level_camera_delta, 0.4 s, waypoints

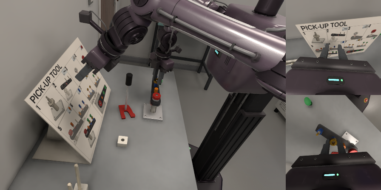R 135 460 713, 0 100 0, 62 0 -78, 24. L -133 302 455, -59 79 14, 24 0 97, 30. Base. Camera 584, 9 62 78, 99 -14 0

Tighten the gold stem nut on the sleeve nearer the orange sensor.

R500500500500501500515 L500500499500500500500 B500500500
